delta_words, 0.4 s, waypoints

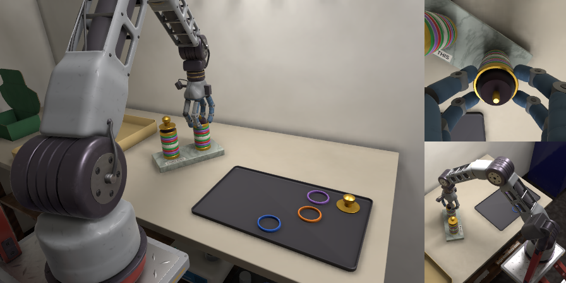R -71 398 983, 0 100 0, 54 0 84, 42, tips 19 -28 147, 18 30 146, -18 30 146, -18 -29 146. Base. Camera 524, -3 44 90, 100 7 0

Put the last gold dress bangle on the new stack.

R right 0 open 7t500496500i500504500m500504500r500496500 B500500500
